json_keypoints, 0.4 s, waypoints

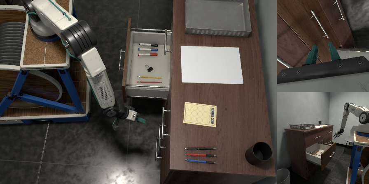R 697 -495 620, 66 -8 -74, -66 41 -63, 34. Camera 649 -1037 2155, 3 42 -91, 100 -5 1
{"arm": {"points": [617.5, -485.3, 708.9, 714.9, -505.8, 636.7, 679.4, -483.6, 602.6]}}

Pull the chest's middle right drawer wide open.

{"arm": {"points": [708.8, -533.9, 589.9, 806.2, -545.3, 515.6, 765.2, -540.5, 480.8]}}
